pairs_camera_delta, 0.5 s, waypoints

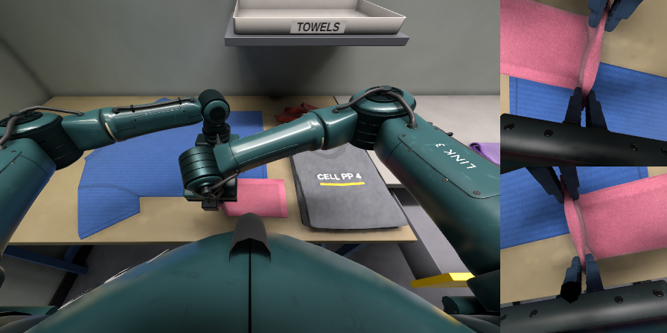R -87 89 484, -3 40 91, 100 1 2, 8. L -88 10 552, -3 69 72, -100 -2 -2, 8. Base. Head 0 50. Camera 1309, 0 -64 -77

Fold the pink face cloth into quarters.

R: position x=+46 y=-18 z=-20 rotation rx=-0.1 ry=-0.3 rz=+0.2 grip=-2 | L: position x=+45 y=-18 z=-21 rotation rx=+0.0 ry=-0.3 rz=+0.1 grip=-3 | base forward=+0 left=+0 turn_left=+0.0
